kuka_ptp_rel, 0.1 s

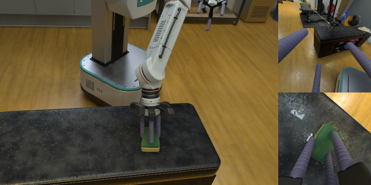R joints 111 0 -48 96 107 -37 51, 591 -623 490, 33 -28 -90, 51 -75 42, 52. L joints 138 67 24 138 49 -17 67, 474 63 710, 31 -92 -25, -84 -39 38, 116. Torso joints 385. Camera 856 -1197 1207, -39 67 -63, 81 57 10

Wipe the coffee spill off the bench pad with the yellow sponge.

R: PTP_REL {A1 0.10, A2 -3.15, A3 0.31, A4 1.18, A5 -2.75, A6 1.13, A7 3.02}
R: GRIP(50.0)
L: PTP_REL {A1 0.44, A2 -0.06, A3 -0.22, A4 0.05, A5 -0.03, A6 -0.06, A7 0.29}
SET_torso({t1 -1.5})
